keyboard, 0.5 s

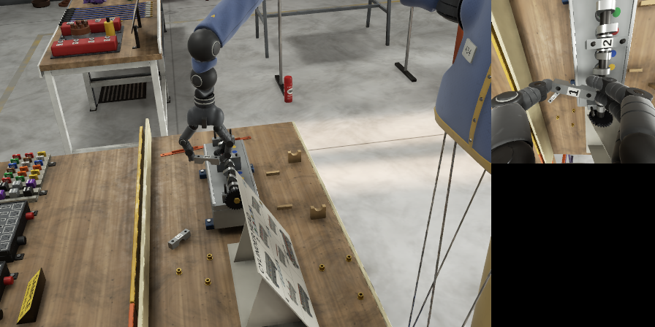R -168 864 1459, -6 100 1, 100 6 -1, 64, tips 0 -47 177, 15 31 170, -15 49 172. Base. Camera 1081, -3 52 85, 100 5 0

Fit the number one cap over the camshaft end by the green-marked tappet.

> d68 f7 s74 q15 x15 middle 0 1 1
